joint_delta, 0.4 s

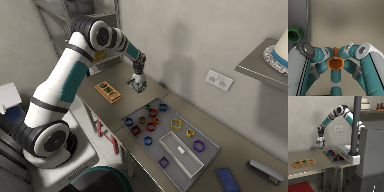R joints -21 46 86 0 47 -21, 632 221 923, 1 0 -100, 74 67 0, 23, tips 0 -20 146, 19 -6 146, 12 16 146, -11 16 146, -18 -6 146. Torso joints 737. Base. Camera 140 -377 1595, 49 54 -69, 76 -65 3

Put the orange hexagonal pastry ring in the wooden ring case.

R407475547503480633485t500504498i493502497m496494497r504494497l506503497 B500500500
